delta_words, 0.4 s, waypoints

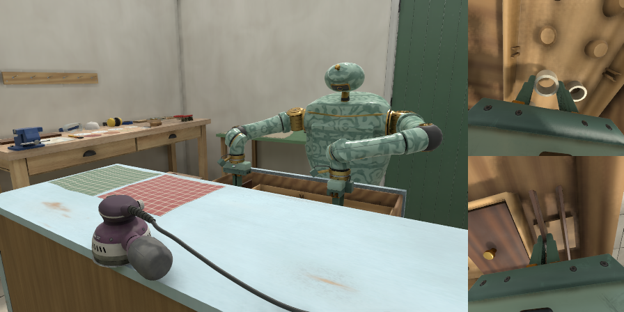R 5 430 1250, 0 100 0, -83 0 55, 5. L 347 435 1004, 0 100 -1, 56 0 83, 42. Base. Camera 486, -1 22 97, 100 2 0

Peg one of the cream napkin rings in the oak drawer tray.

R right 39 up 45 near 25 tipaway 0 close 5 L right 54 up 55 near 31 tipaway 1 close 10 B500500500
